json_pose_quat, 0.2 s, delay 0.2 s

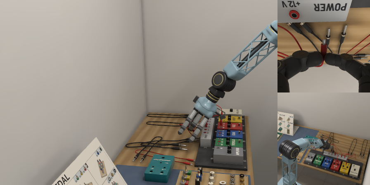R 692 -26 90, 54 11 -83, -11 99 6, 3, tips 0 -14 158, 30 97 176, 0 12 160, -30 94 176. Base. Camera 241 1500 722, 41 -87 -27, -91 -41 -5
{"arm": {"position": [0.692, -0.026, 0.090], "rotation": [0.285, -0.046, 0.956, 0.046], "gripper": 0.003, "thumb": [0.000, -0.014, 0.158], "index": [0.030, 0.097, 0.176], "middle": [0.000, 0.012, 0.160], "ring": [-0.030, 0.094, 0.176]}, "base": [0.000, 0.000, 0.000]}

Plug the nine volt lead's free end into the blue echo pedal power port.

{"arm": {"position": [0.676, -0.029, 0.061], "rotation": [0.290, -0.067, 0.953, 0.051], "gripper": 0.000, "thumb": [0.000, -0.011, 0.156], "middle": [0.000, 0.006, 0.156]}}
